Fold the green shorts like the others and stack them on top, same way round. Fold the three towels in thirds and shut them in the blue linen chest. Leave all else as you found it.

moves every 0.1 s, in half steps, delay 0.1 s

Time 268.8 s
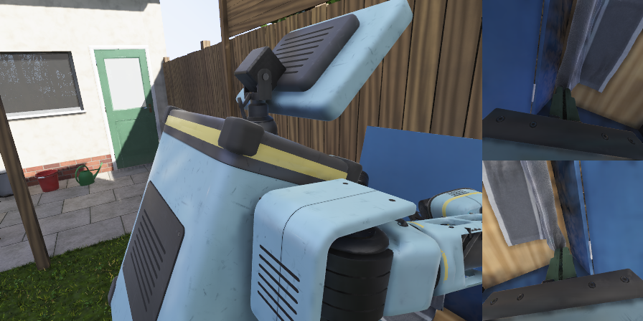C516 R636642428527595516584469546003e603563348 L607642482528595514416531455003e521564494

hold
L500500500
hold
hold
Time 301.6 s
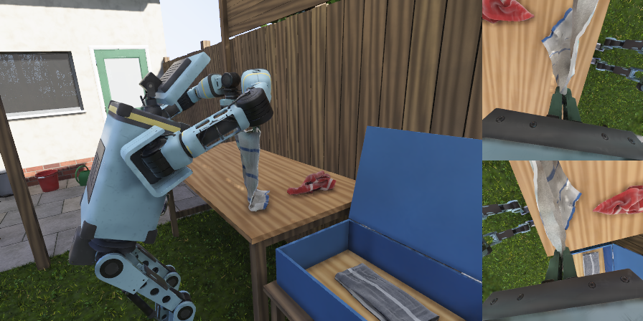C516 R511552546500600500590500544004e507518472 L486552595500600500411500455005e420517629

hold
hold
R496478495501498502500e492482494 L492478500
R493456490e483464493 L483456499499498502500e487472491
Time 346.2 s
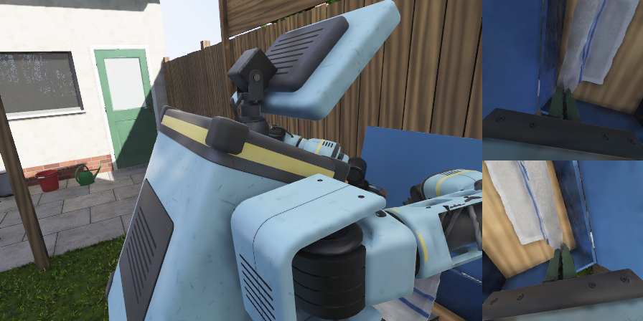C516 R629631425526596511588471539004e599549348 L604631482526596512412529461004e520551497

R512530507e497520509 L512532507503500495500
R512532505503500495500e498524509 L514532506503500495500
R516530506 L517530507503500495500
R521530508504500493500 L522528510504500493500
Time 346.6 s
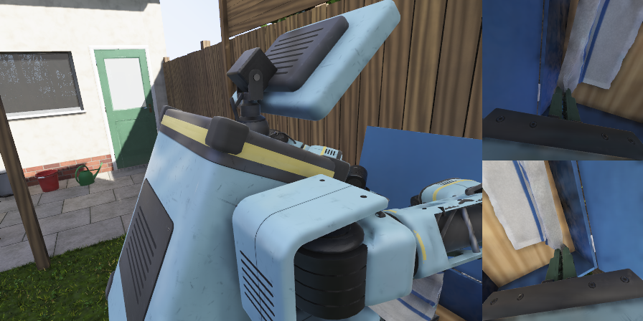C516 R632638426529595513587468538004e599553350 L607638483529595513413532462004e522555495

R526526511505500488500 L524526511505500488500
R512530505505500488500 L509530503505500488500
R493528498505500490500 L493528498503500491500
R483524493504500493500 L482524495504500493500
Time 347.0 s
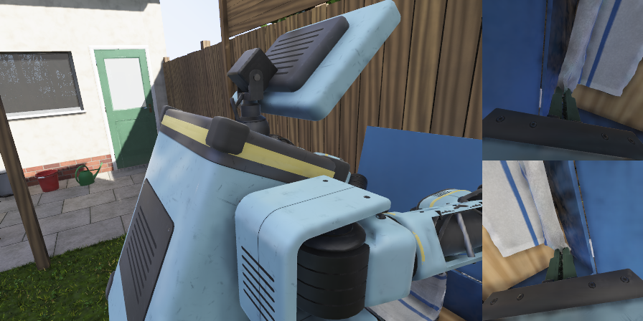C516 R636645428536592516584461537004e598558352 L610645485536592516416540463004e523560494

R480518489503500495500 L481518491503500495500
R478514490501500496500 L480514489501498496500
R478514490501500496500e501496498 L479514492501498496500e492496509
R476518490501500496500 L474518491503500495500
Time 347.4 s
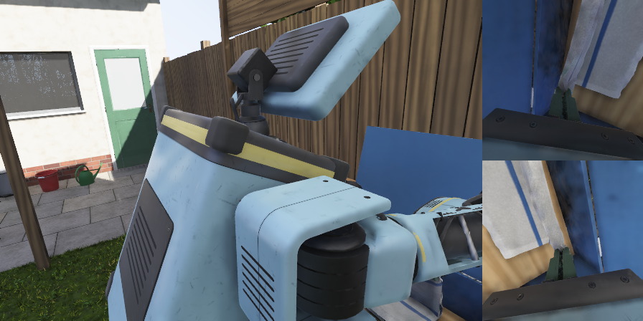C516 R631649426539590517583457536004e598559350 L606649483540590517418543463004e521561496

R474522489503500495500 L474520489
R471528488503500495500 L471528488503500497500
R473526487501500496500 L473526487503500495500
R473526487501500496500 L471526488501500496500
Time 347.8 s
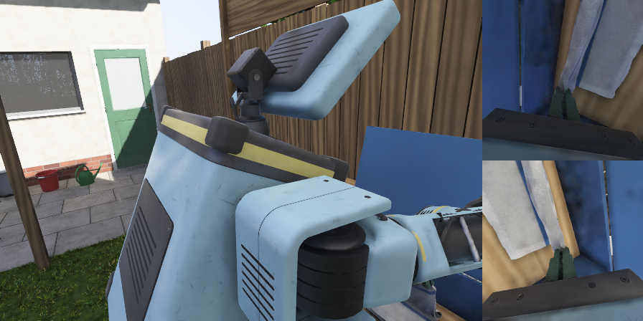C516 R625654423542589519581454536004e599560349 L600654480542589519419547464004e519562498

R471526488 L472526490501500498500
R471526488501500498500 L472526490501500498500
R473524487501500496500e500532485 L473526487501500498500
R473526487501500496500 L473526487503500495500
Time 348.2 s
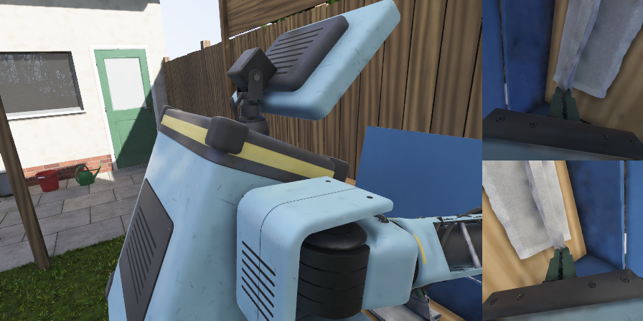C516 R619659420544587519580452535004e599563348 L594660477544587519420548465004e516566500

R476524489 L474524489
R486514494 L484514494
hold
hold
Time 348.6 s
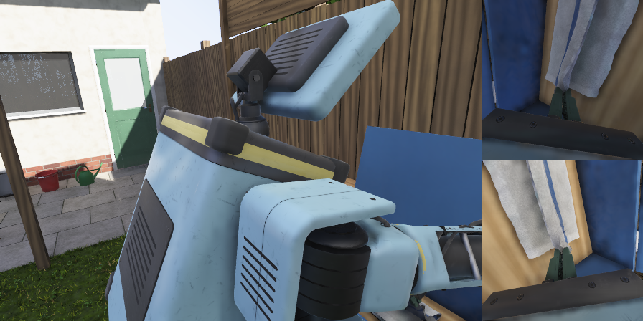C516 R614663419546587520579450535004e598569346 L589663476546586520421550465004e514570501

R500500500502500499500
hold
hold
L500500500
R498502499 L498502499
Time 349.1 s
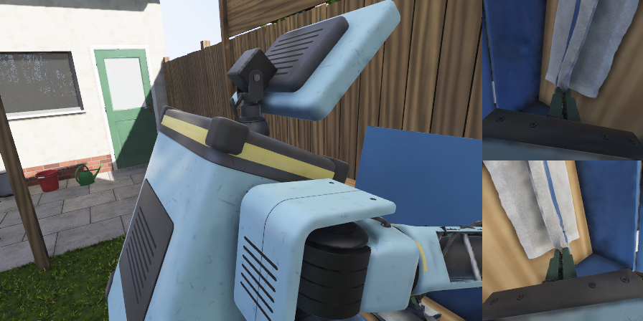C516 R614663418546587521579450535004e598569346 L589664475546587520421550465004e514570501

R488512495499500498500 L488512495501500498500
R478524490 L477524492
R474528489501500496500 L472528490501500498500e492518500
R476526490 L476526490501500498500e494516500
